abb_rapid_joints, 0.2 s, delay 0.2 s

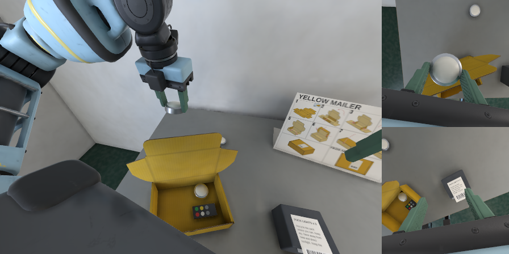R joints 147 49 -93 118 109 -95 69, 423 -210 364, 20 1 -98, 0 -100 -1, 70. L joints 139 49 -84 117 106 -100 71, 426 209 365, 21 0 -98, 0 -100 0, 56. Torso joints 436. Base. Head 26 42. Camera 173 36 553, 67 32 -67, 43 -90 0
T_ROB_R: MoveAbsJ [147.0,49.3,-93.0,117.6,109.3,-95.1,68.6], vmax, fine, tool0;
T_ROB_R: g_MoveTo 69.6;
T_ROB_L: MoveAbsJ [139.2,48.7,-83.6,117.4,105.7,-100.5,70.6], vmax, fine, tool0;
T_ROB_L: g_MoveTo 55.8;
Set_torso [435.8];
Set_base [0.0,0.0,0.0];
Set_head [25.6,42.1];

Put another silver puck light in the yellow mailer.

T_ROB_R: MoveAbsJ [147.0,49.3,-93.0,117.6,109.2,-95.1,68.6], vmax, fine, tool0;
T_ROB_L: g_MoveTo 50.9;
Set_base [0.0,-3.4,2.9];
Set_head [25.4,42.1];
